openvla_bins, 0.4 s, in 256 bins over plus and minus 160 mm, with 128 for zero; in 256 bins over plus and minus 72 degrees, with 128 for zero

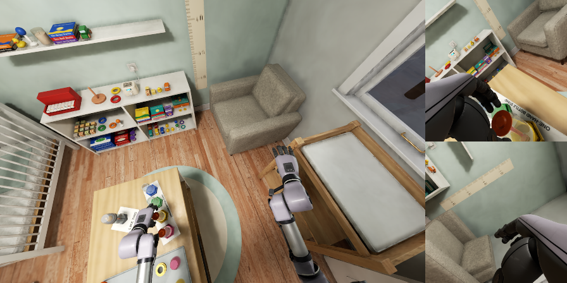R 315 92 677, 29 -3 96, -19 -98 3, 96, tips 15 -12 123, 26 105 124, 5 106 125, -16 106 122, -40 102 103. L -315 406 771, 0 49 87, 14 87 -48, 50, tips 15 -14 124, 23 -79 125, 5 -79 125, -11 -40 66, -27 -38 59. Base. Camera 1800, 0 -49 -87

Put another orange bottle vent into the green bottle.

128 128 128 128 128 128 255 128 128 128 128 128 128 128 128 128 128 128 128 128 128 128 111 138 103 128 120 113 132 128 128 128 128 128 128 128 128 128 128 128 128 128 128 128 128 128 128
